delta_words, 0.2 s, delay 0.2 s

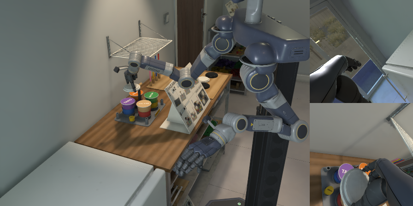R -174 762 1600, 8 100 6, -42 -2 91, 66, tips 15 -9 124, 15 101 125, 6 44 66, -10 42 59, -21 40 54. L 82 722 822, -41 87 -28, 72 50 49, 96, tips 15 12 123, 21 -106 124, 4 -106 125, -13 -107 122, -28 -104 102. Base. Camera 1009, -2 48 88, 100 5 0

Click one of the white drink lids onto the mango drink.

R left 63 down 48 away 30 cw 10 tipleft 1 close 15t500508502i500492502m500500500r500499501l500500500 L right 0 B500500500
